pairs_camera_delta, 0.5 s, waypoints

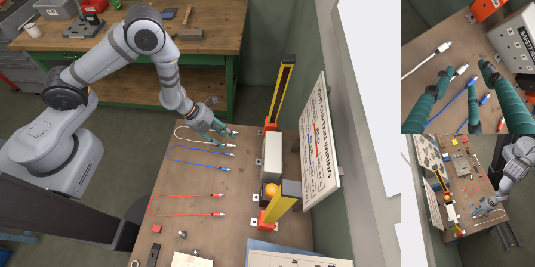R 106 23 847, 67 50 55, 73 -30 -61, 57. Base. Camera 794, -13 -54 -83

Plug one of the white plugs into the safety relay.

position x=+7 y=+12 z=+6 rotation rx=+3.1 ry=+6.1 rz=+3.2 | base forward=+0 left=+0 turn_left=+0.0
